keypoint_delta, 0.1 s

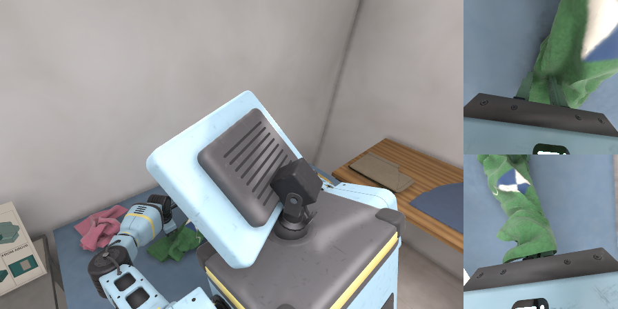R -62 756 752, -34 94 6, -54 -25 80, 2. L -244 887 646, 7 100 6, 60 0 -80, 31. Base. Camera 911, 1 57 82, 100 -2 0

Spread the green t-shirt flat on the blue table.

R500500500497498504502501497 L500501499498500503504500496 B500500500
